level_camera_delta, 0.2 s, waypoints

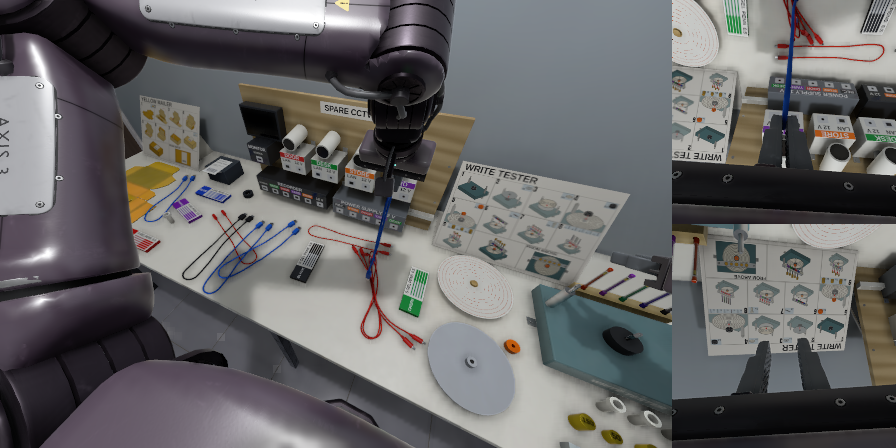R 526 337 232, 13 61 78, -99 0 16, 26. L 115 278 378, 18 90 40, -91 0 41, 3. Base. Head 24 46. Camera 653, 0 72 69, 100 0 0

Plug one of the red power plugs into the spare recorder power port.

R500500500500500500500 L500500500500500500497 B500499500 E498500
